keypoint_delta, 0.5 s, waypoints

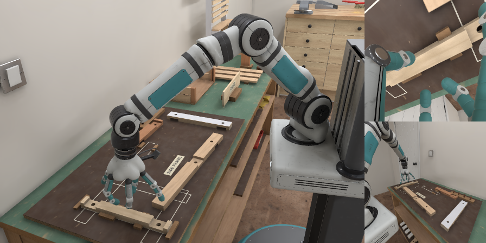R -186 649 746, -8 100 -3, -34 -5 -94, 52, tips 0 -36 146, 97 -32 141, 19 27 146, -19 27 146, -98 -32 140. Base. Camera 743, -2 47 88, 100 3 0

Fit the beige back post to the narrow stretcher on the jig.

R598483574380481506444465441t500487501i515496489m509512501r490512501l486495490 B500500500
